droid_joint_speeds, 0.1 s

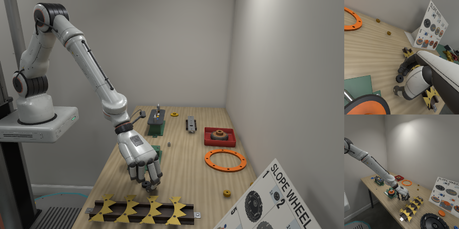R joints 30 33 108 -72 10 78, 621 -333 842, 0 0 -100, 72 -69 0, 50, tips 21 31 176, 34 102 178, 9 102 177, -14 57 94, -30 55 85. Torso joints 529. Base. Camera 744 -1102 1403, -3 93 -36, 100 4 1

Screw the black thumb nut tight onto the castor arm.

[0.01, 0.00, -0.01, 0.04, 0.00, -0.04, 0.64, 0.000, 0.000, 0.000, 0.000, 0.000, 0.000, 0.000, 0.000, 0.000, 0.000, 0.000, 0.000, 0.000, 0.000, 0.000, 0.000, 0.000, 0.000, 0.00]
